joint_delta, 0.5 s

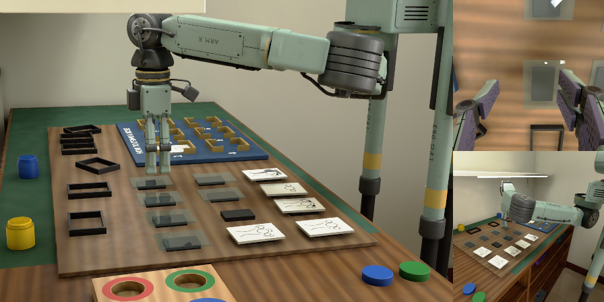R joints -64 100 82 106 78 95 137, 694 85 856, -1 1 -100, 1 100 1, 70. Torso joints 579. Base. Camera 899 1250 1209, -28 -92 -27, -96 28 2

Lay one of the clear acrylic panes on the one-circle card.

R490494506472509501539500 B500500500
